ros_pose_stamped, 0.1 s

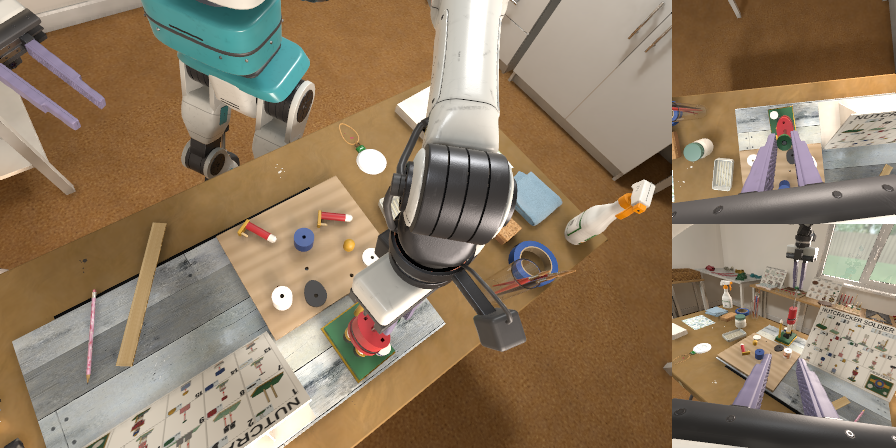R 427 44 337, 6 91 -40, 100 -6 0, 40. L 499 594 342, 8 14 -99, 88 -47 0, 23. Base. Camera 635 518 801, -43 -9 -90, -43 90 11
right_pose: {position: {x: 0.4269, y: 0.0440, z: 0.3366}, orientation: {x: -0.611, y: -0.572, z: -0.397, w: 0.376}}
right_gripper: {position: 0.0402}
left_pose: {position: {x: 0.4990, y: 0.5938, z: 0.3422}, orientation: {x: -0.855, y: -0.513, z: -0.068, w: 0.039}}
left_gripper: {position: 0.0227}
base: {forward: 0.0000, left: 0.0000, turn_left: 0.000}

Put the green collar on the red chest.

right_pose: {position: {x: 0.4267, y: 0.0439, z: 0.3365}, orientation: {x: -0.611, y: -0.572, z: -0.397, w: 0.376}}
left_pose: {position: {x: 0.4990, y: 0.5938, z: 0.3192}, orientation: {x: -0.855, y: -0.513, z: -0.068, w: 0.039}}
left_gripper: {position: 0.0000}
base: {forward: -0.0001, left: 0.0000, turn_left: 0.000}
